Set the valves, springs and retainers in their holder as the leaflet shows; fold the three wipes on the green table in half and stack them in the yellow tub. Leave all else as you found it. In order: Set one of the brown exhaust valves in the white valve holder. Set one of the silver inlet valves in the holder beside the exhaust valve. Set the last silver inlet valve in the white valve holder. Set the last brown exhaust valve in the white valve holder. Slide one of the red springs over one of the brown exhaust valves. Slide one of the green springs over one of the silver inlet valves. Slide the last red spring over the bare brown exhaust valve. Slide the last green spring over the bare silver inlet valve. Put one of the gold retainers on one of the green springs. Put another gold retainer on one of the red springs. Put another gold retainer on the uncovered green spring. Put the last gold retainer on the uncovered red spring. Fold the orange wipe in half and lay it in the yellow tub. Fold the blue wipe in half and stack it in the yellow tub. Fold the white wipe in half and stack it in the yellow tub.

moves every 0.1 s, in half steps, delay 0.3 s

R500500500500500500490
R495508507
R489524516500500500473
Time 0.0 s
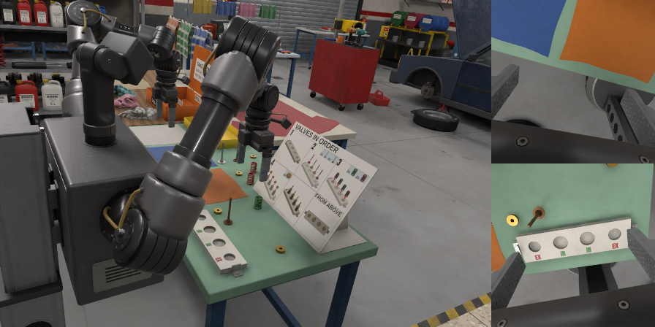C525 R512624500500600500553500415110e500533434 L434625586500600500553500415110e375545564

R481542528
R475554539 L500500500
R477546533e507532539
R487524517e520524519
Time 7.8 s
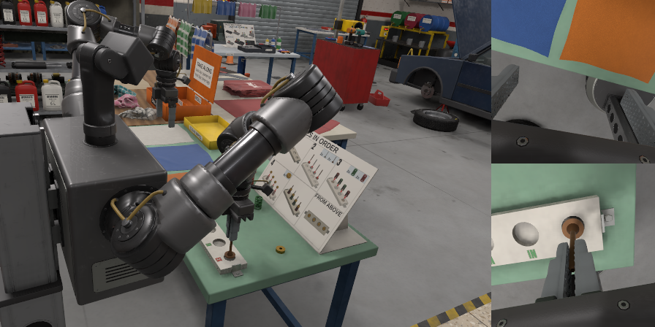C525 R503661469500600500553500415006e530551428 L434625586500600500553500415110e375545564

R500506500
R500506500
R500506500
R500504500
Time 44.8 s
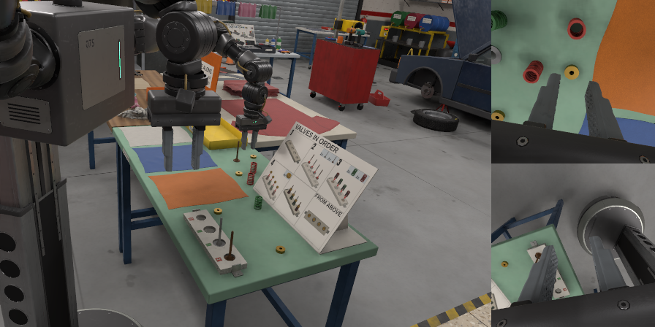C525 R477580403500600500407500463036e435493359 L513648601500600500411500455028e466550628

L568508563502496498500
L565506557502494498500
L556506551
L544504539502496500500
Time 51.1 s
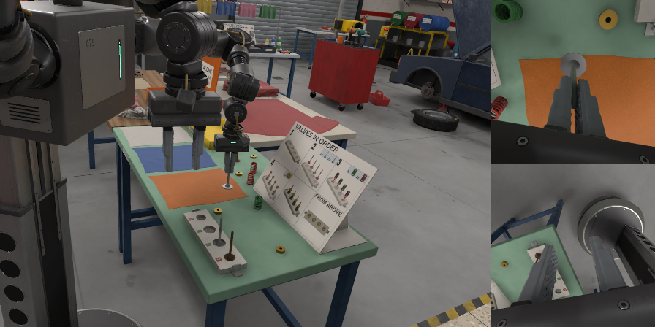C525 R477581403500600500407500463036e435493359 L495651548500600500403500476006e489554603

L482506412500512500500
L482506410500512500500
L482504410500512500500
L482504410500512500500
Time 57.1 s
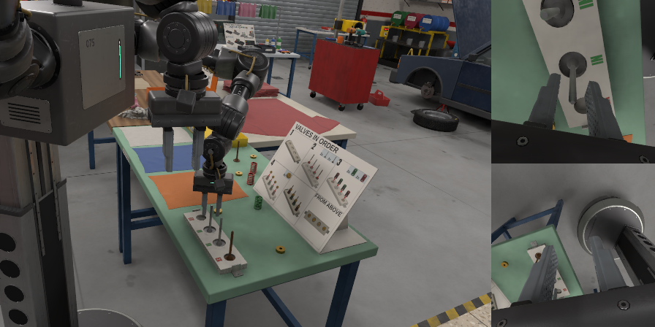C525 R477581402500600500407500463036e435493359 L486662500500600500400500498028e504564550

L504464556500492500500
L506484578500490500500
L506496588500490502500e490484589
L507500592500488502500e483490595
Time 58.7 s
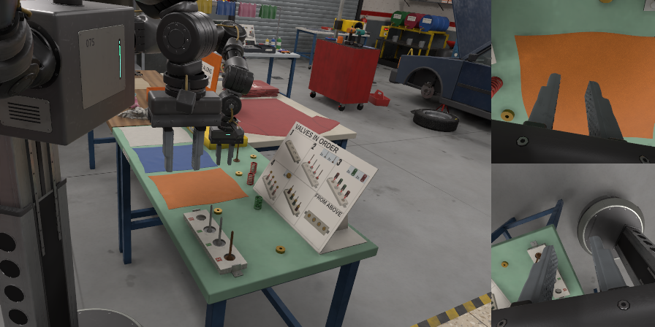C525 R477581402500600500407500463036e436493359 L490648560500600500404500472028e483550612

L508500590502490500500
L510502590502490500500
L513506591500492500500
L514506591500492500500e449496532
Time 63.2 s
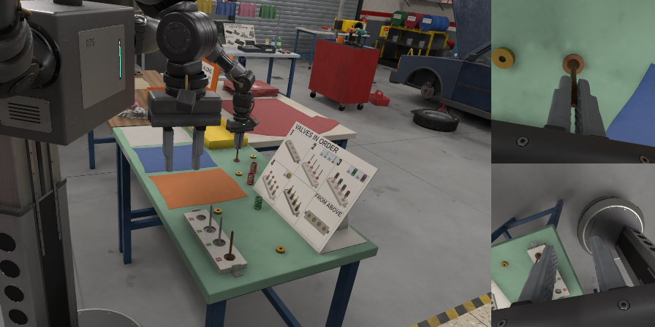C525 R477581402500600500407500463036e436493359 L501666642500600500414500448006e454556635

L496426487
L492440465500504500500
L487460441500508500500
L484482422500508502500
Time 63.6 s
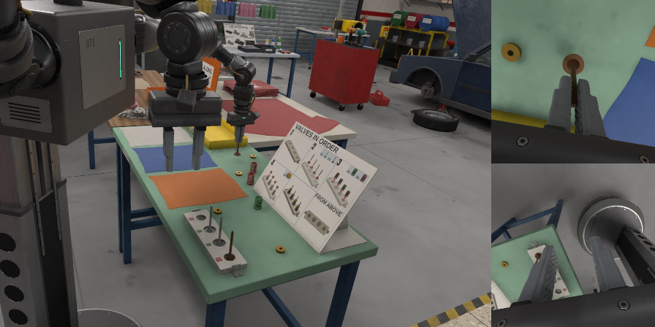C525 R477581403500600500407500463036e436493359 L501656641500600500414500448006e451553637

L482492412498508502500
L479500408498510500500
L479500406498510500500
L479498406500510500500
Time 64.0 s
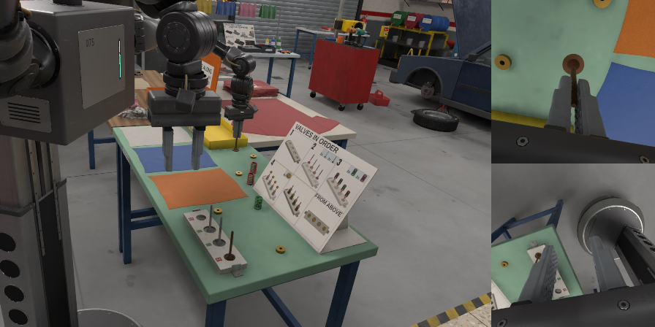C525 R477581403500600500407500463036e436493359 L499649628500600501412500452006e446550639

L481498406500510500500
L481498406498510500500
L481498406498510500500e545498478
L479500406500510500500e552498472
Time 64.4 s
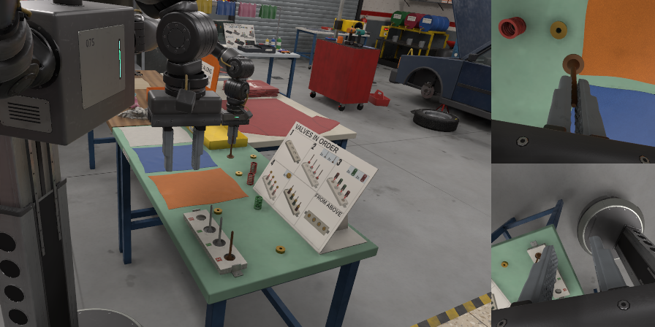C525 R477580403500600500407500463036e436493359 L494649609500600501409501459006e449551638

L481500406500510500500e559498467
L479500406498510502500
L481500406498510500500
L483504406500510500500
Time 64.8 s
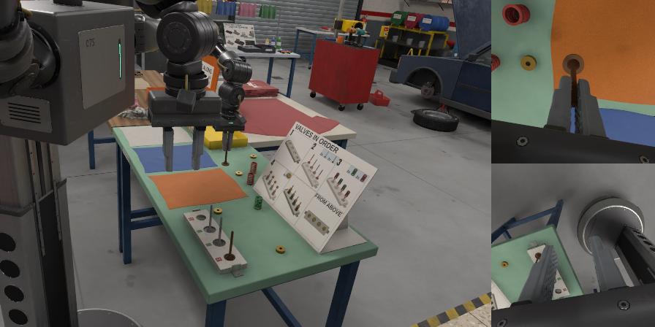C525 R477581403500600500407500463036e436493359 L490649590501600501406501466006e457551634

L485506405500512500500
L485506405500514502500
L485506405498514500500e573510420
L482508404498512500500
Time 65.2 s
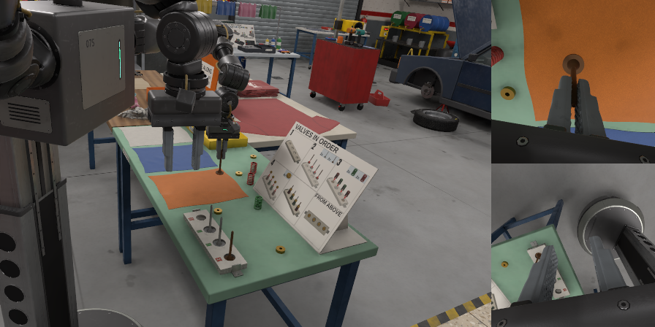C525 R477580403500600500407500463036e435493359 L486649570500600501404500472006e471552624

L485508405500512500500
L485506405500512500500
L485506407500512500500
L483508406498514500500
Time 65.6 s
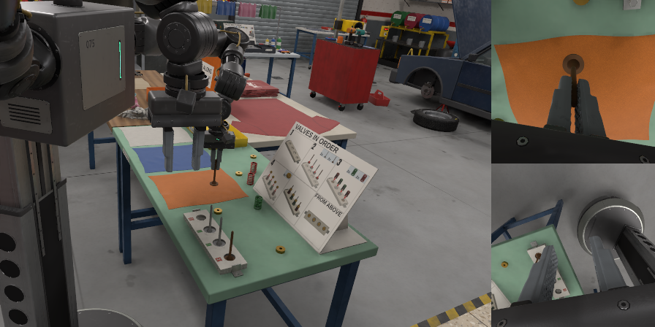C525 R477581402500600500407500463036e435493359 L483651551500600500402500482006e487555607

L485508405498514500500e539510389
L487506415500512500500
L486504423500510500500
L490504443500508500500
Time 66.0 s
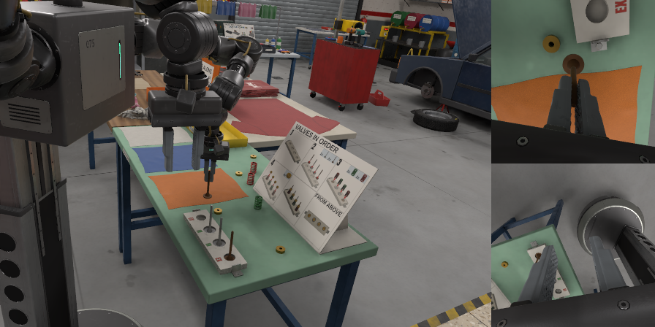C525 R477581402500600500407500463036e435493359 L480653531500600500400500491006e498559585

L493502461
L496502480
hold
hold
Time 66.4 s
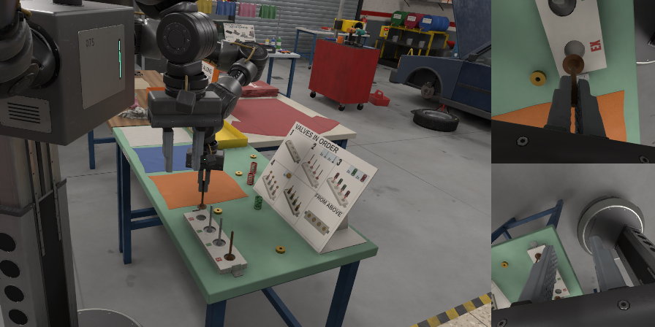C525 R477581402500600500407500463036e436493359 L477654517500600500400500498006e503560567

hold
L500498500500502500500
hold
hold
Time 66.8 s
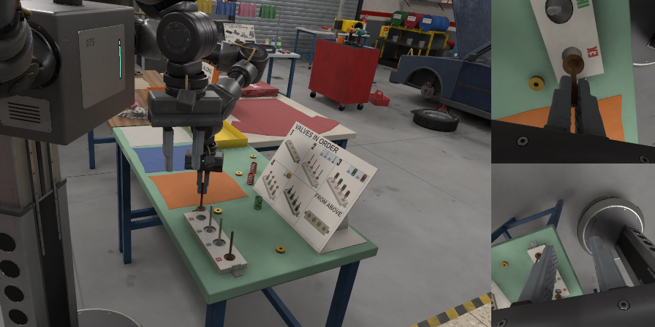C525 R477581402500600500407500463036e436493359 L477654515500600500400500498006e503561564

L500502500
L502506502
L504510501
L502510500
L500510500
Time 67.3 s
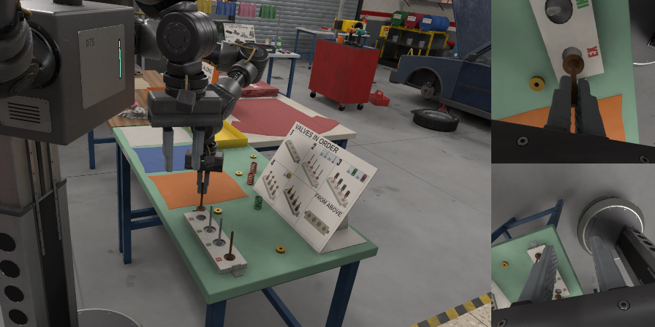C525 R477581402500600500407500463036e436493359 L477654515500600500400500499006e504561564

L500510500
L500510500
L500510500
L500510500
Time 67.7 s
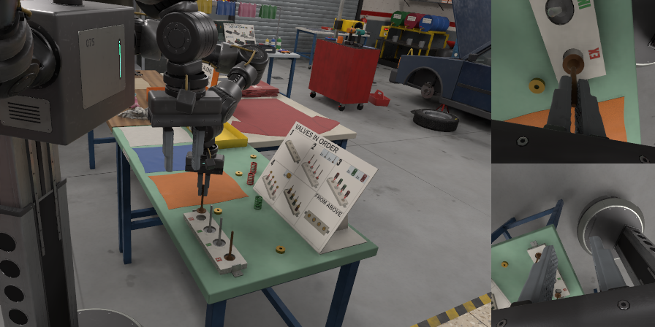C525 R477581402500600500407500463036e436493359 L478656515500600500400500499006e503562564

L500510500
L500510500
L498510500
L498510502
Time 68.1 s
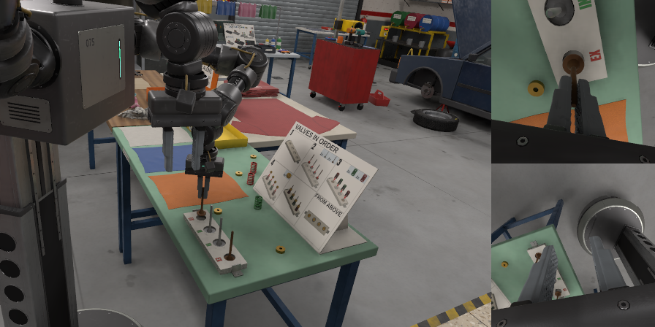C525 R477581402500600500407500463036e436493359 L478658515500600500400500499006e503564564

L500508500
L500506500
L500506500
L500506500
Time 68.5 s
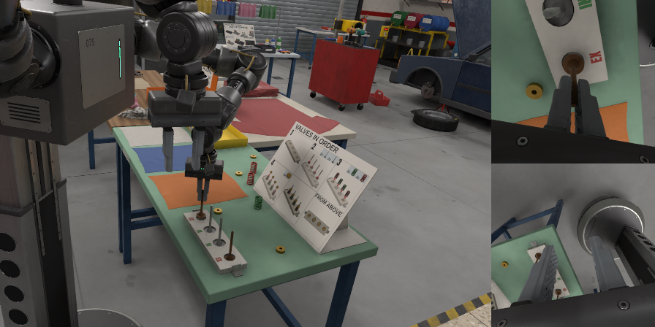C525 R477581402500600500407500463036e436493359 L477660515500600500400500499006e502566564

L500506500
L500506500
L500508500
L500506500
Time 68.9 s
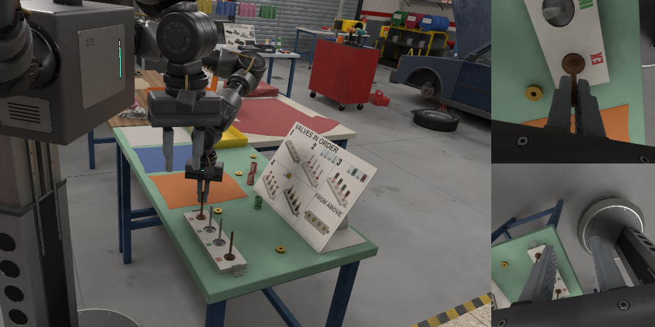C525 R477581402500600500407500463036e436493359 L478662515500600500400500499006e502567564

L498504500
hold
L500502500
hold
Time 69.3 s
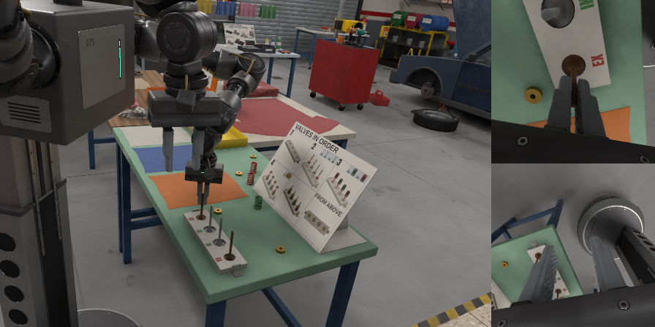C525 R477581402500600500407500463036e436493359 L478663515500600500400500499006e502569564

L500502500
hold
L500502502
L500502500
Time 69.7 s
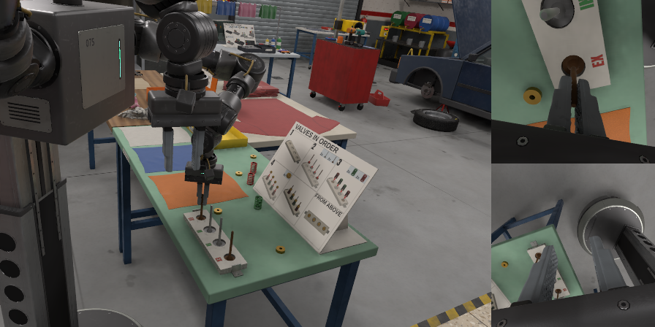C525 R477581402500600500407500463036e436493359 L478664515500600500400500499006e502569564

L500500500
hold
hold
hold
hold
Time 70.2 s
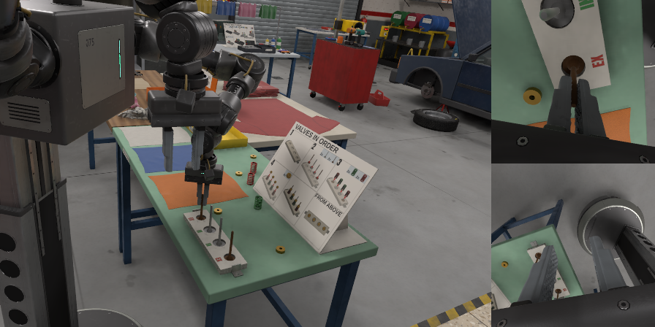C525 R477581402500600500407500463036e436493359 L478664515500600500400500499006e502569564

hold
L500500500500500500522
hold
hold
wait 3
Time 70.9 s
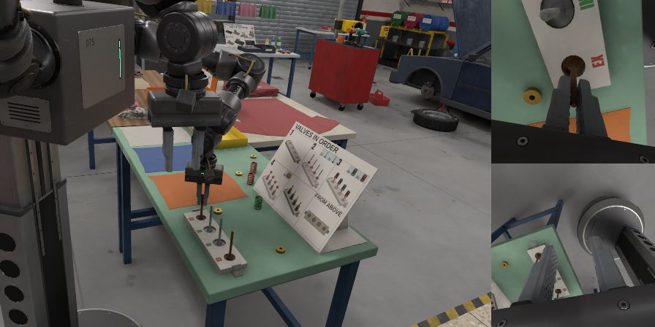C525 R477581402500600500407500463036e436493359 L478664515500600500400500499016e502569564

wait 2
L500478502
L500456502
L501434504e513428494
L502428512500498500503e512412500
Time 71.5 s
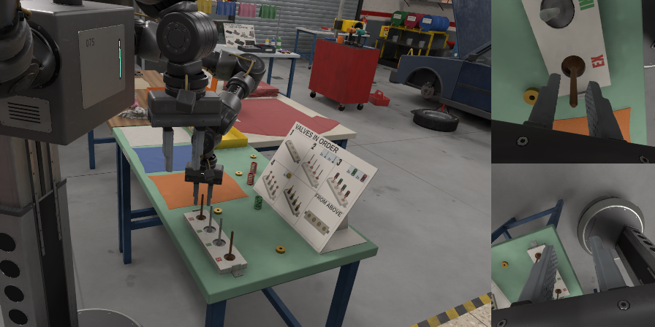C525 R477581402500600500407500463036e436493359 L478664515500600500400500499028e502569564

L508442533500488500500
L514468556500476500504
L520490576500468500500
L523498583500466502503
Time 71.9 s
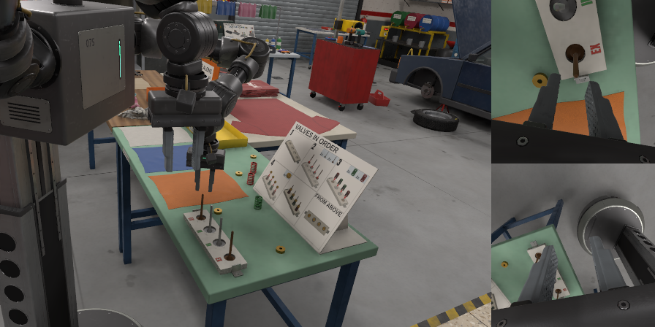C525 R477581402500600500407500463036e436493359 L478650517500600500400500497028e504557564

L524500587500466502500
L524500585500466500500
L523500581500468498500e456488593
L523500583500468500505
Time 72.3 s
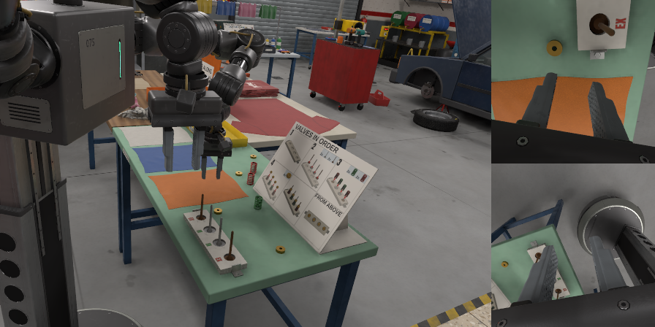C525 R477581403500600500407500463036e436493359 L482648532500600500403500475035e500552581

L526500585500466500500
L528502584500466500500
L535506579502468500500
L543510578502466500503
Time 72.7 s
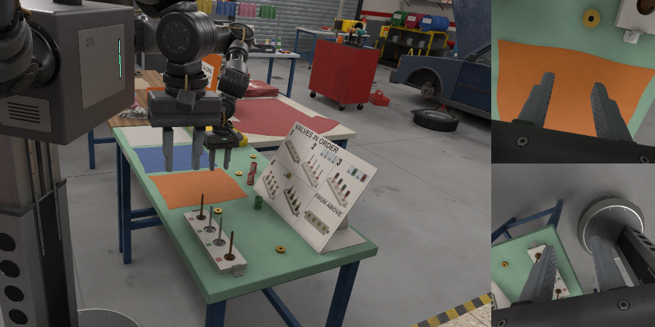C525 R477581402500600500407500463036e436493359 L487648550500600500412500453040e491550601

L548512575500466500500
L552512574500468500500e469496532
L554514575500468500500
L556514573502466500500
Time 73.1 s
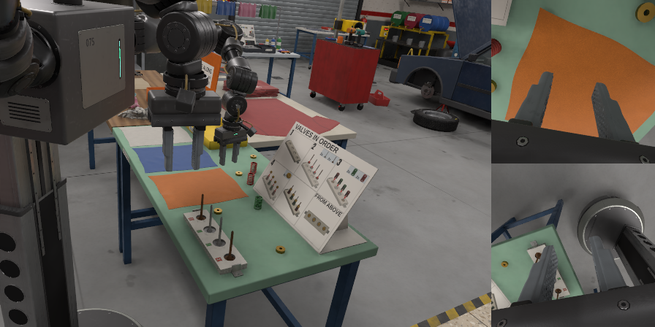C525 R477581403500600500407500463036e436493359 L495650566500600500426500433043e480550615

L554516572502466500500
L551520568500468498503
L544532551500476498500
L534542530502484498500
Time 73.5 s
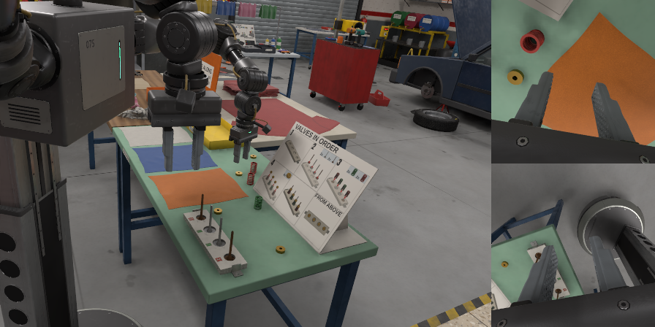C525 R477580402500600500407500463036e435493359 L506652581499600500444500417043e475550621

L525542514502490500500
L515534505500494500500
L508518501
hold
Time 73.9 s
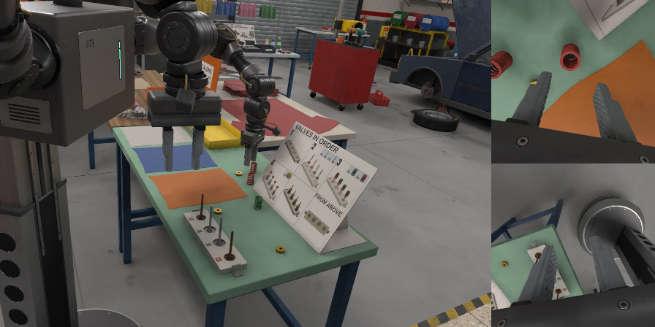C525 R477580403500600500407500463036e435493359 L515660591500600500458500409046e474554621

hold
hold
hold
L500510500
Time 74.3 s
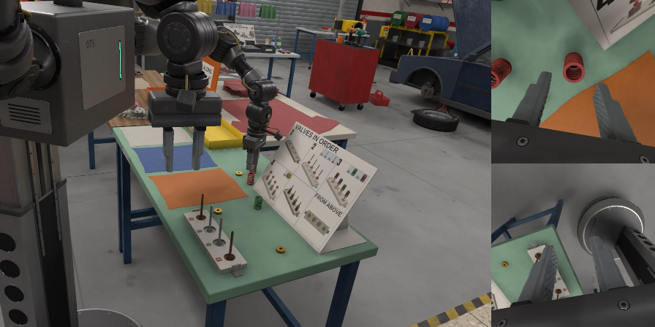C525 R477581402500600500407500463036e435493359 L516663591500600500459500409046e476557619

L500520500
L500530500e510512488
L502536498
L502538498
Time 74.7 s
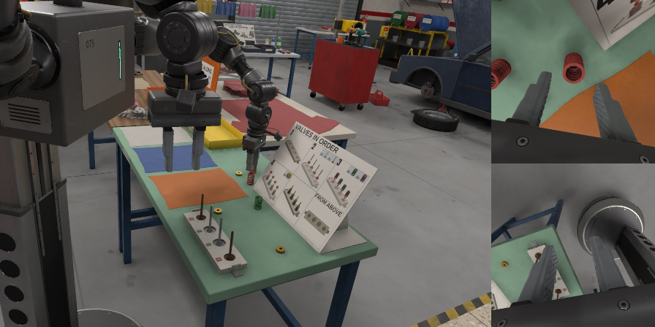C525 R477581402500600500407500463036e435493359 L516664591500600500459500409046e476557619

L500536500
L500524500
L500516500
L498508500
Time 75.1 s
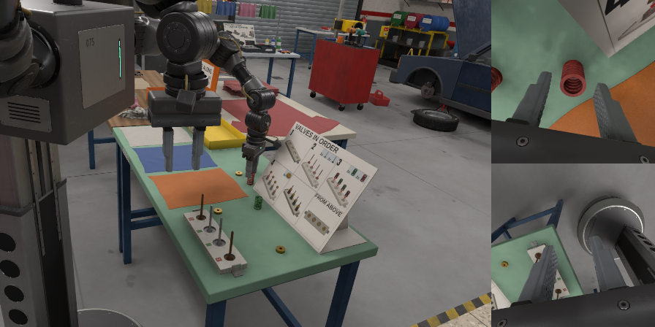C525 R477581402500600500407500463036e436493359 L516672591500600500459500409046e478560616

hold
L500500500
hold
hold
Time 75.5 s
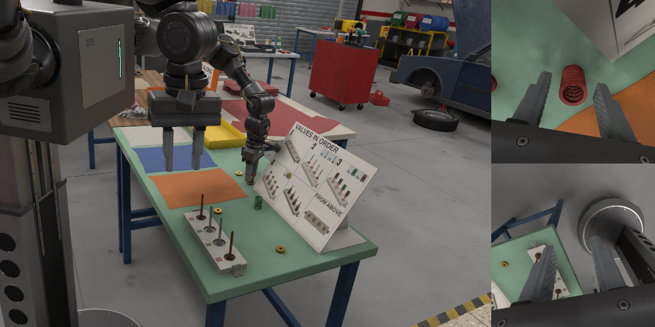C525 R477581402500600500407500463036e436493359 L516675591500600500459500409046e479563615

L500500500500500500460
L500500500500500500460
L500500500500500500460
L500500500500500500470
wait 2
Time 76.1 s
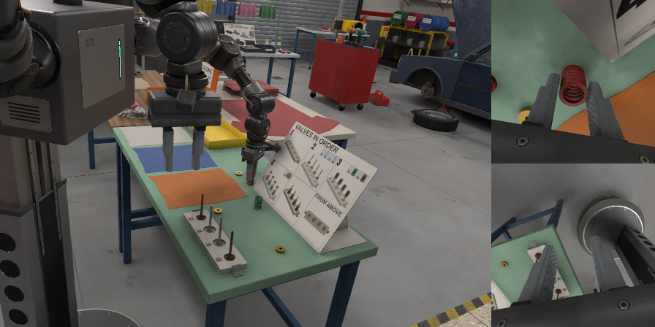C525 R477581402500600500407500463036e436493359 L516675591500600500459500409026e479563615

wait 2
L498480498
L493458497
L492440489500502500500
L489436475500504500500
L489444453500514500500e508466497
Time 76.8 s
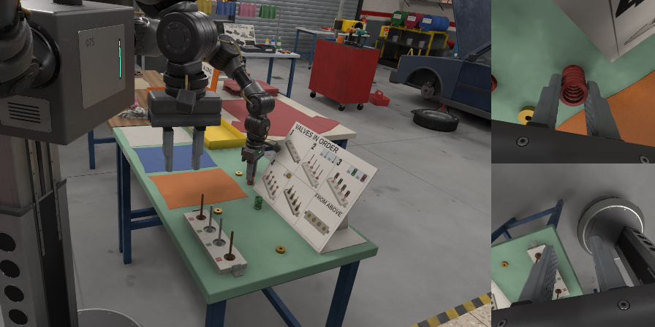C525 R477581402500600500407500463036e436493359 L516674591500600500459500409025e478562616

L490456435500524500500e521474482
L492468420500528502500e533482468
L491474414500528502500e532488466
L492474414500528500500e539488456
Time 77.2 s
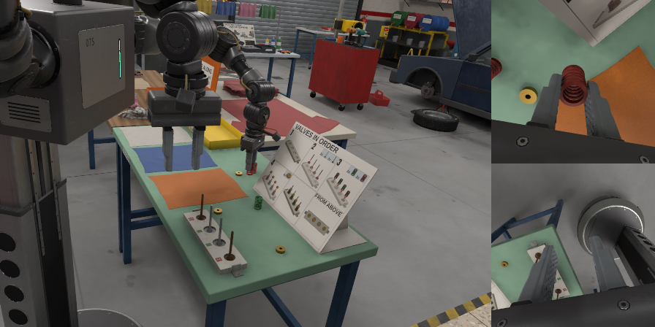C525 R477580403500600500407500463036e436493359 L514661586500600500455500411025e477556618

L489476415500528500500e536490455
L488476413500528500500e539488448
L490476412500528500500
L492476412500528500500
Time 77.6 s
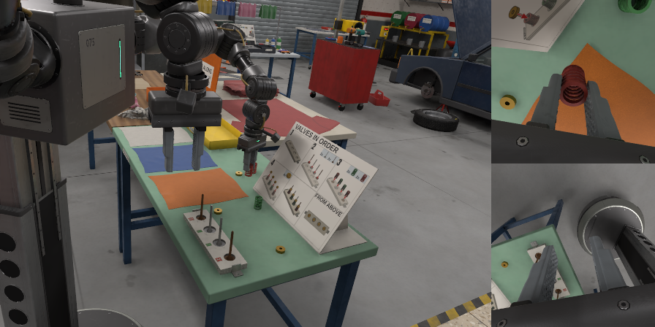C525 R477581402500600500407500463036e436493359 L513656569500600500438500421025e484552611

L492474412498528500500
L490474412498528500500
L489476415500528502500e536482428
L491480414500528500500
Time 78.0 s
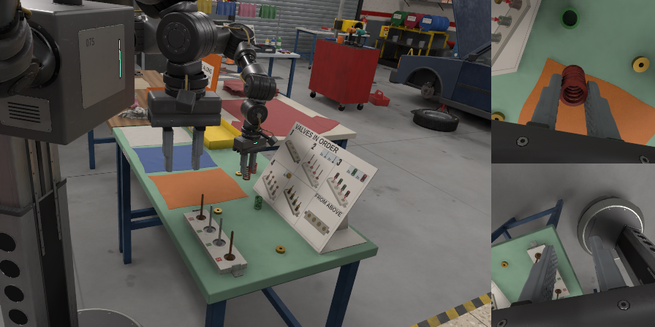C525 R477581402500600500407500463036e436493359 L511651551500600500424501435025e492550600

L492484412500526500500
L492490410500522500500
L492496410500520500500
L492500412500518500500e519502415
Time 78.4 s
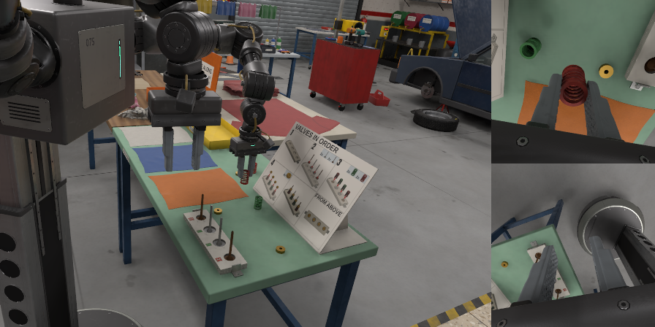C525 R477580403500600500407500463036e436493359 L509646533500600500412500452025e499547585

L490500412500518500500e517498416
L492500410500518500500e513502412
L492500410498518500500e507500415
L492500410498518500500e503500416
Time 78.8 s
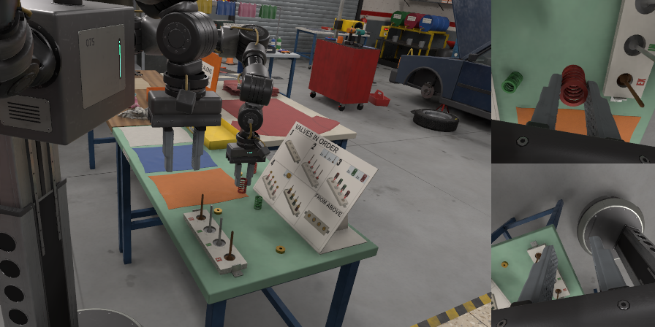C525 R477581402500600500407500463036e436493359 L507645514500600500406500466025e504547568

L492502412500520498500
L490502410500520498500
L490498412500518500500
L491500418500516500500
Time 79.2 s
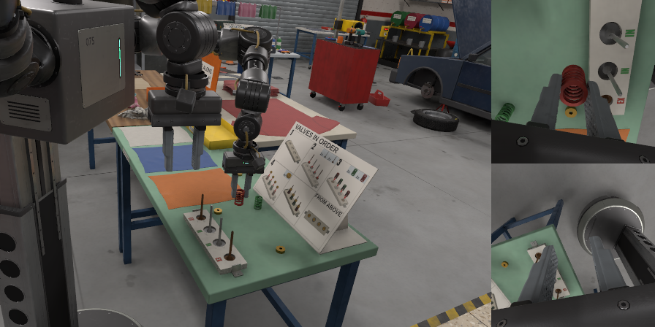C525 R477580402500600500407500463036e436493359 L505645496500600500402500479025e505547550

L493500428500514500500
L496500444498512498500
L497500462498508500500
L499500482500504500500
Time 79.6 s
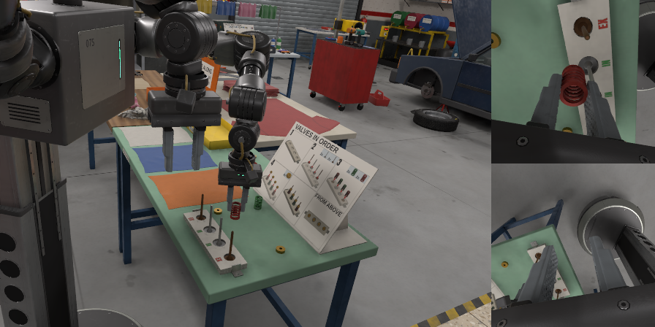C525 R477581402500600500407500463036e436493359 L503645478500600500400500492025e503549532

hold
L500498500
hold
hold
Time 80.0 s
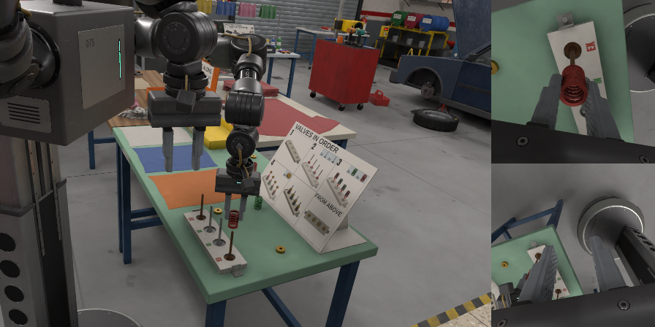C525 R477581402500600500407500463036e436493359 L502645469500600500400500498025e501549524

L500502500
L502508502
L502512502
L500512500
L500512500
